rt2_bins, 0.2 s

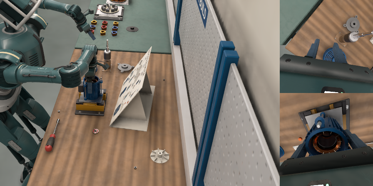R 398 1 125, 0 0 -100, -1 -100 0, 100. L 348 463 183, 45 23 -86, 45 -89 0, 40. Base. Camera 616 -1591 1211, 2 82 -57, 100 1 6

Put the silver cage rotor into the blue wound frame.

0 128 128 139 128 128 128 23 133 123 132 128 128 120 162 128 128 128
